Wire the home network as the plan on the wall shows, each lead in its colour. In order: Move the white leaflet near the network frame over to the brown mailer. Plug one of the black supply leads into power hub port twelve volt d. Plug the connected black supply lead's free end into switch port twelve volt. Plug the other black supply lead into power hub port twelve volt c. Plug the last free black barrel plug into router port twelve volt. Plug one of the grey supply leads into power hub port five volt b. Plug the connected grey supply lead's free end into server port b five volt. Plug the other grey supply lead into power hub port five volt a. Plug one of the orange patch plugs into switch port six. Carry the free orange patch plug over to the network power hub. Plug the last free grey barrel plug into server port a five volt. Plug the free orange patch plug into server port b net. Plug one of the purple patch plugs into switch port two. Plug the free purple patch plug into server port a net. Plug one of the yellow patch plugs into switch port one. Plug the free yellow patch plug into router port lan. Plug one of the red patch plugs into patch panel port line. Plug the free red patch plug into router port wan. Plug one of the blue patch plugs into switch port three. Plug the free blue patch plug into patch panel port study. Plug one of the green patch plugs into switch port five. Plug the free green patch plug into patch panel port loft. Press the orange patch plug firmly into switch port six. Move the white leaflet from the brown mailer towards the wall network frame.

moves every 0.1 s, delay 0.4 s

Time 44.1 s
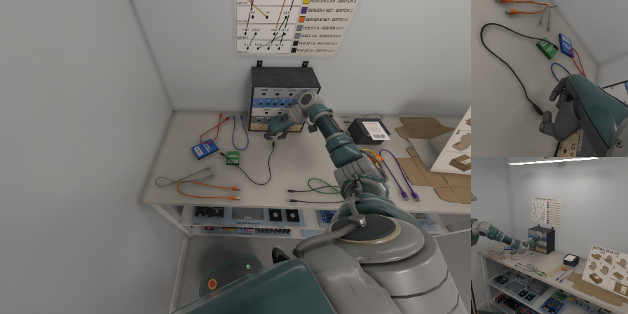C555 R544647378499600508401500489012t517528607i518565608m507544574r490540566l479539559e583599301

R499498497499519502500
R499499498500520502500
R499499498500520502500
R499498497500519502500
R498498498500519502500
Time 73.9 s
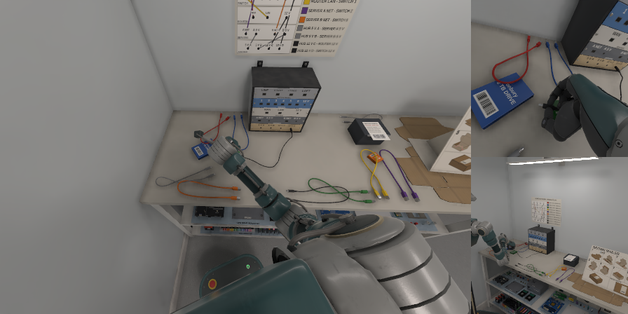C555 R485649361474595514547500588000t517535606i519555608m507544567r490541560l479540554e544630279

R543481488498506519500m500500497r500501497l500501498e534498473
R543483489498506519500m500501498
R543486491498505519500t501510495m500501498l500500499
R544489494498506518500
R545492496495508516500
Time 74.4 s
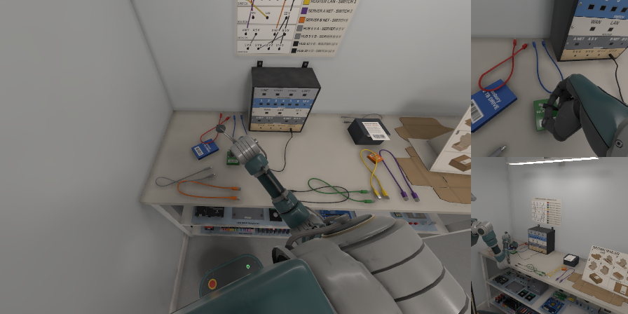C555 R498642358454587514551513585000t517535606i519554608m507544566r490542558l478541553e556631270

R545494498493510514500
R546498501491511513500
R546500503490512513500
R545500504490512513500
R543499505490511513500e510495504
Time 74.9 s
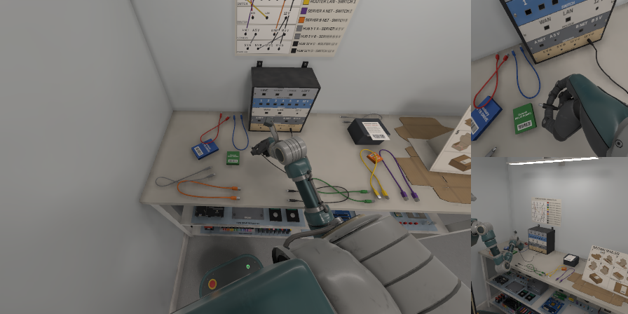C555 R519635354430569517553534577000t517535606i520554608m507545563r490542556l478542551e569629256

R539496506490510513500e511494510
R536492507489510513500
R530489506488509513500
R525488505487509513500
R522486505487509513500
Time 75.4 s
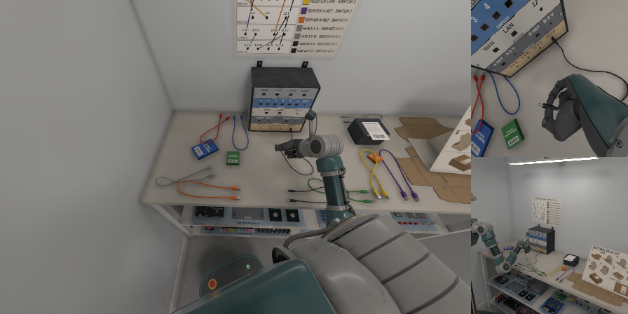C555 R542634356419554522556559558000t517535606i520554608m507545563r490542556l478542551e573627254

R520484505487509512500
R519482505487508512500e513487520
R518480505486508512500e523480516
R518479506486509512500e531474513
R517479506486509511500e533471510
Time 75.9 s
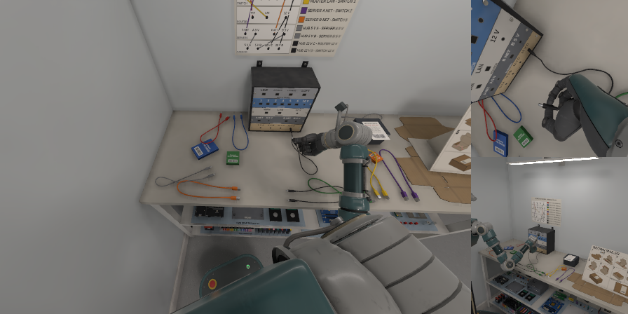C555 R557628360412539526547582534000t517535606i520554608m507545563r490542556l478542551e577624263

R516478507487509511500e531470509
R515479507487509510500e527470509
R509485509489508508500e517478511
R502492510492505506500e507487513
R495499509496502503500
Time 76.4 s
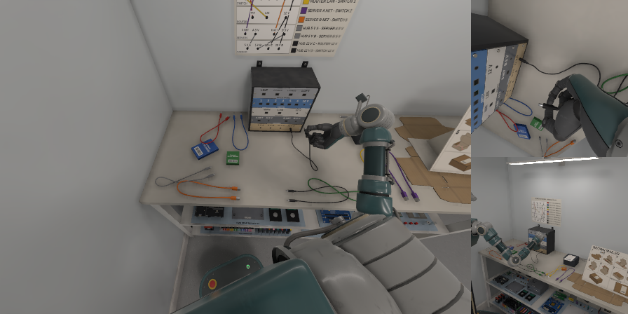C555 R567619363409527532531595506000t517535606i520554608m507545563r490542556l478542551e589614271

R493503507498501501500
R494503503
hold
hold
hold
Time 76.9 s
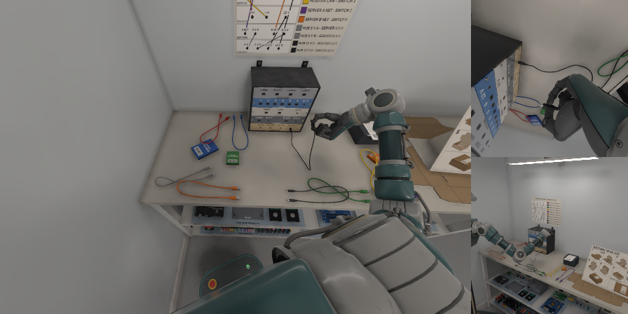C555 R570612369410522538518597487000t517535606i520554608m507545563r490542556l478542551e596604276

Rt503509495r500501499
hold
R499499500
R500500503
R500500507
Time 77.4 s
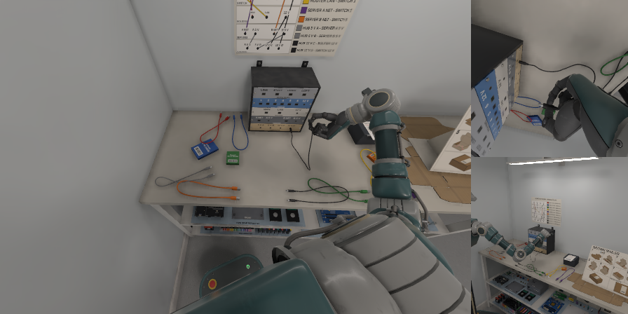C555 R569613370410522538518597486000t517535606i520554608m507545563r490543556l478542551e596604277

R500500510
R500499511501501500500
R501499512
R500499512501501500500
R500499512501501500500
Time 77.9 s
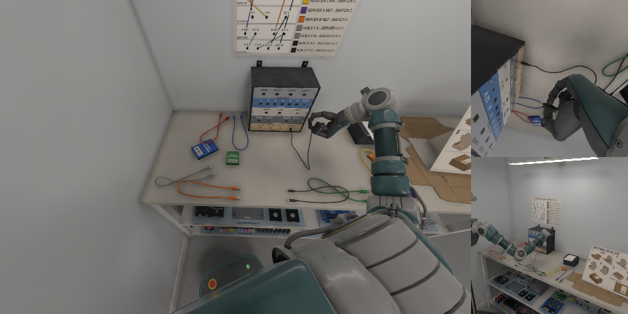C555 R569613372410522538518597486000t518535606i520554608m507545563r490543556l478542551e595604278

R500500512
R501499512501501500500
R500500512
R500500511501501500500
R500499512
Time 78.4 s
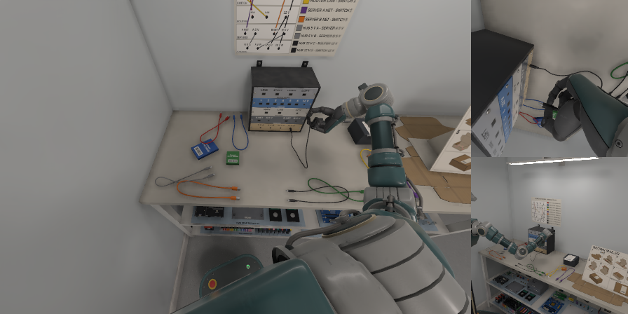C555 R570614379411521539517598487000t518535606i520554608m507545563r490543556l478542551e594602283

R500499512501501499500
R500499512
R500500511501501500500
R500499511
R500500509500501500500
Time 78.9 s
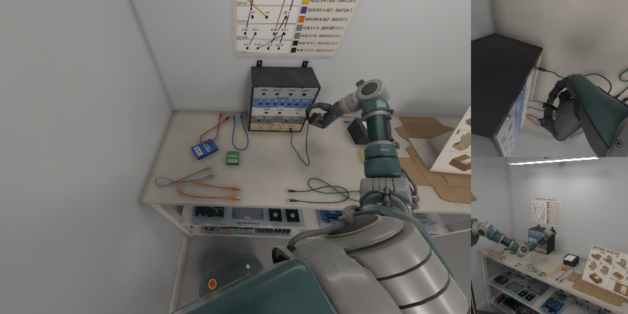C555 R570614386411521541517598488000t518535606i520554608m507545563r490543556l478542551e593599289

R500499507
R500499504
R500499503
R500499503499501500500
R500499504498501500500
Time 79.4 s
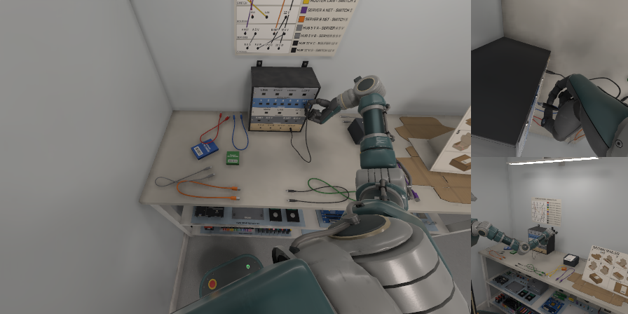C555 R571614392412521542517598488000t518535606i520554608m507545563r490543556l478542551e591597294

Rt502511495i501489493
Rt502513494i501488492
Rt503515492i502486490
Rt504517490i504485489
R499499500t504518490i504483488
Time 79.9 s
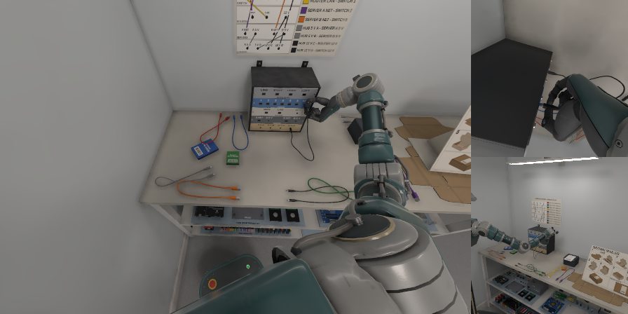C555 R571614395412521542517598487000t517535606i520554608m507545563r490543556l478542551e590595297

Rt504519489
Rt504520488i504482487
hold
hold
R499500501500501507500t505523485i505479483
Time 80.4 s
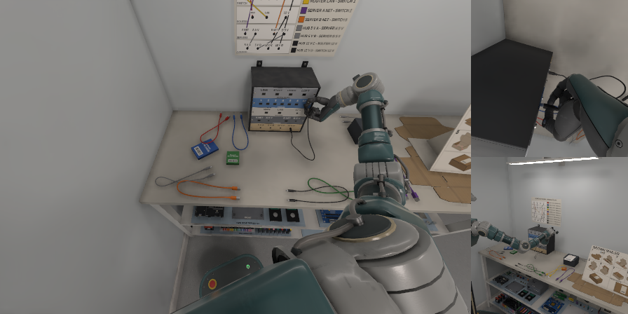C555 R571614395412522542517598487000t517535606i519554608m507545563r490543556l478542551e590595298

R499501503500502514500t505524484i506478482
R499501504498502518500t505525483i506477481
R499501504496501516500
R500500505495500504500
R500499506495500491500
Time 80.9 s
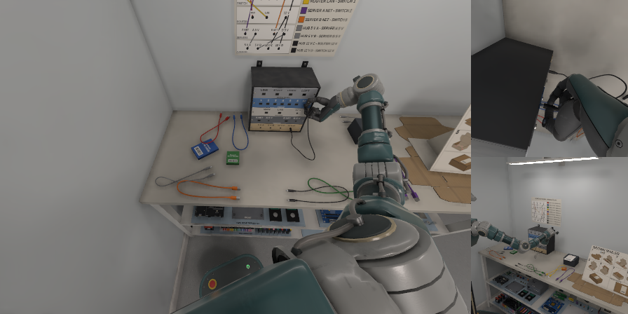C555 R571614395411516543512598486000t517536606i519554608m507545563r490543556l478542551e589595298

R500498506495501484500
R500498506496501482500
R500499507498501482500
R501499507499500482500
R501499507500500482500
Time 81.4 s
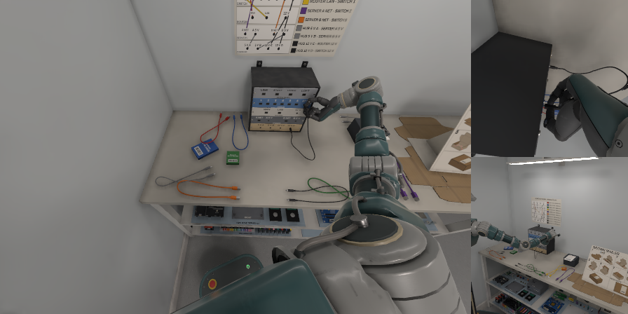C555 R571614397411513543504598479000t514536606i519554608m507545563r490543556l478542551e587593303

R500499507500500484500
R500499507500501496500
R500500506500501507500
R501500505501500509500
hold
